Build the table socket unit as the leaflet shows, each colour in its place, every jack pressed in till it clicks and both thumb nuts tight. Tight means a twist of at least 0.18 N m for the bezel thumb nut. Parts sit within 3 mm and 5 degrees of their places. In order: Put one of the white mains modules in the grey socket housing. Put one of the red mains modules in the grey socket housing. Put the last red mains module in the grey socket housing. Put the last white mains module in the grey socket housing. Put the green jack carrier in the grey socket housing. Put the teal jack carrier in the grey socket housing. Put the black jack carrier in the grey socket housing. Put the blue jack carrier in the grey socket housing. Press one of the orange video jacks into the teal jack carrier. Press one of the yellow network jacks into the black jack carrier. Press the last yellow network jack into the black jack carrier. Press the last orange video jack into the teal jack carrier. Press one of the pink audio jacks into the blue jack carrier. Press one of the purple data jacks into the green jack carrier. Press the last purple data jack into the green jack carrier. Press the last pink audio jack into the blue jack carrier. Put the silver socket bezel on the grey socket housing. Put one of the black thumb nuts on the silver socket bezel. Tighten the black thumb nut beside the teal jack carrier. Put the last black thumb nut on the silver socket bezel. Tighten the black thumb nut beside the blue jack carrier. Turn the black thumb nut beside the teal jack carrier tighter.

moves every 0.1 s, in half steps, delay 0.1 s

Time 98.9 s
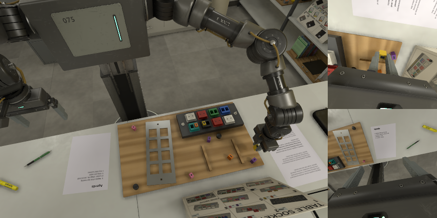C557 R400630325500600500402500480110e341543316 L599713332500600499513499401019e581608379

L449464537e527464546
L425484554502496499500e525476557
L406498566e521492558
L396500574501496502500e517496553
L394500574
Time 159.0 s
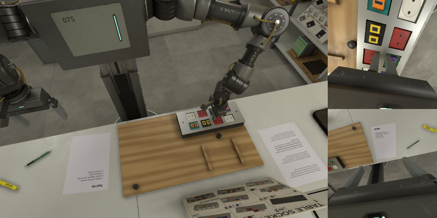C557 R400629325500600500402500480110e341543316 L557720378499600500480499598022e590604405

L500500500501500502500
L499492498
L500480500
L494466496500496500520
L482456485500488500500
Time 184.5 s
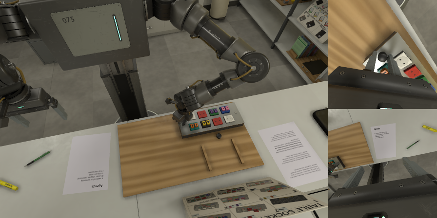C557 R400630325500600500402500480110e341543316 L515721370500600500569500572030e570619367

L501500502500386500500
L500498500500382500500
L500498500500378500500
L500500500500378500500e502504506
L500500500500378500500
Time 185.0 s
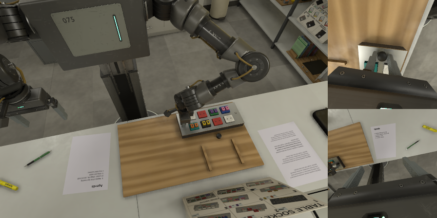C557 R400629325500600500402500480110e341543316 L515721370500600500479500598030e571621370

L500500500500382500500
L500500500500380500500
L500500500500380500500e501504504
L498500501500380500500
L498500501500380500500
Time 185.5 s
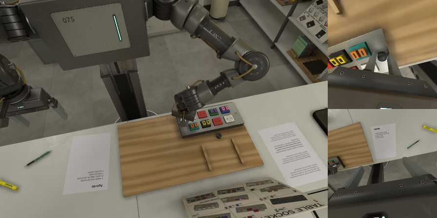C557 R400630325500600500402500480110e341543316 L516721370500600500401500514030e572623372

L500500500499380498500
L500500500499382498500
L500500500500380500500e501504504
L500500500500380500500
L500500500500378500500
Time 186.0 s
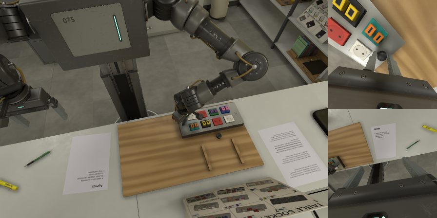C557 R400630325500600500402500480110e341543316 L515721370500600500434500425030e572624373

L500500500500380500500
L502500499500378500500e502502506
L501500502500380500500
L500500500500380500500
L498500501500380500500
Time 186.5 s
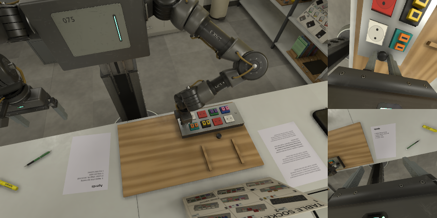C557 R400629325500600500402500480110e341543316 L516721370500600500547500412030e572626376

L500500500500380500500e501502502
L500500500500380500500
L500500500500380500500
L498500501500388500487
L500500500500428500500
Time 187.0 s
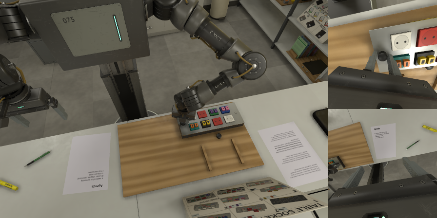C557 R400630325500600500402500480110e341543316 L516721370500600500600500502030e572628377

L500500500500472500500
hold
L498500501501508502500
L498500501501550502500e501494496
L498500501500594500490
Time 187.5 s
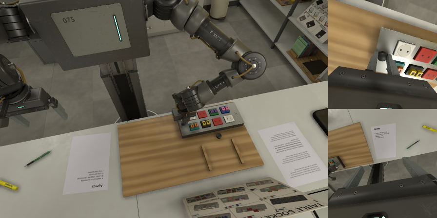C557 R400630325500600500402500480110e341543316 L516721369500600500598500518025e572628377

L498500501500616500500
L498500501500620500500
L498500501500622500500e501490491
L498500501500620500500
L498500501500620500500
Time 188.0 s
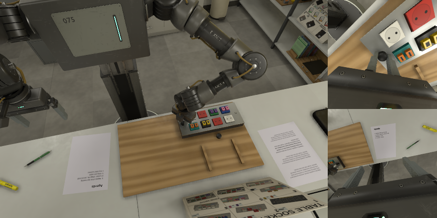C557 R400629325500600500402500480110e341543316 L516721370500600500563500423025e572626375

L498500501500618500500
L498500501500620500500e499492490
L498500501500620500500
L498500501500620500500
L498500501500620500500
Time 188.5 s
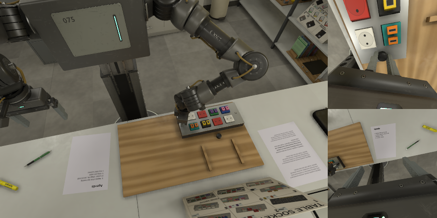C557 R400630325500600500402500480110e341543316 L516721370500600500460500408025e572625374

L498500501500620500500e497492490
L498500501500620500500
L498500501500620500500
L498500501500622500500
L498500501500620500500e496492487
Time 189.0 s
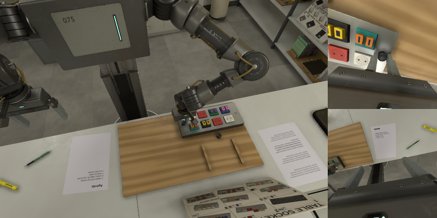C557 R400630325500600500402500480110e341543316 L516721370500600500400500494025e572623373

L497500499500620500500
L497500499500618500500
L497500499500620500500
L498500501500622500500e494492487
L498500501500622500500
